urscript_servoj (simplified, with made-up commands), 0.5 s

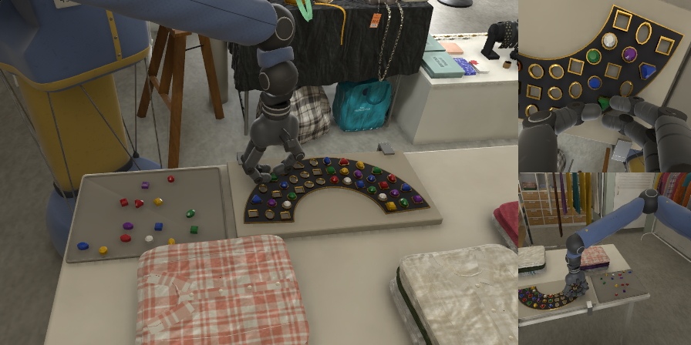R joints 110 8 -119 88 -65 20 -76, 807 66 14, 0 -1 -100, -41 -91 1, 5, tips 0 -16 159, 15 17 161, -15 6 159. Torso joints 521. Base. Camera 1339 -530 725, -52 54 -66, 70 71 3
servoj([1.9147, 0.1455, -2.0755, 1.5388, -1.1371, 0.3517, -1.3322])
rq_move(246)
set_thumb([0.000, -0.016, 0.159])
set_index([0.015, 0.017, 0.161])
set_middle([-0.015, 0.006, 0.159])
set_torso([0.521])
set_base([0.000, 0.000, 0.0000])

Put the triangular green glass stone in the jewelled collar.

servoj([1.9131, 0.1447, -2.0761, 1.5367, -1.1362, 0.3507, -1.3332])
rq_move(254)
set_thumb([0.000, -0.014, 0.158])
set_index([0.015, 0.013, 0.160])
